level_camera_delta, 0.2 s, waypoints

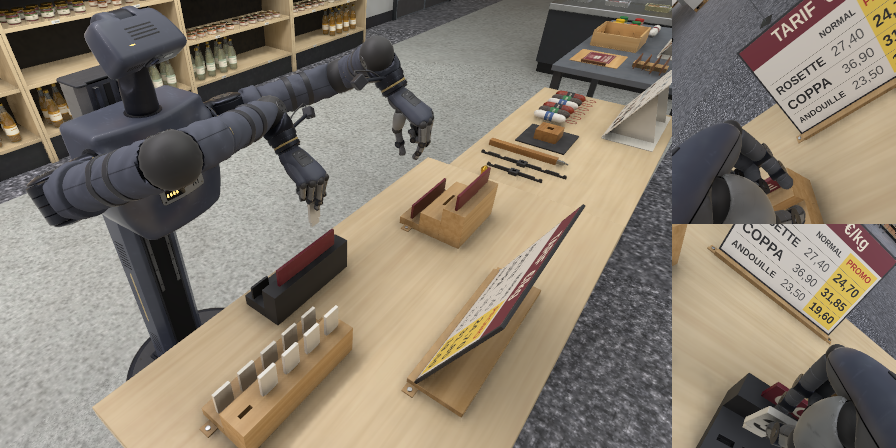R -53 588 849, 0 100 0, 76 0 -65, 0, tips 15 38 125, 16 56 126, 6 44 66, -10 41 59, -22 40 54. L 164 487 907, 0 100 0, -83 0 56, 8, tips 15 -31 125, 16 -63 126, 7 -44 74, -10 -40 66, -21 -39 59. Camera 758, 0 61 80, 100 0 0

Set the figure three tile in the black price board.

R500541499502503502500t501507498i501491497m500500500r500500500l500500500 L500500500t500500500i499500500m500500500r500500500l500500500
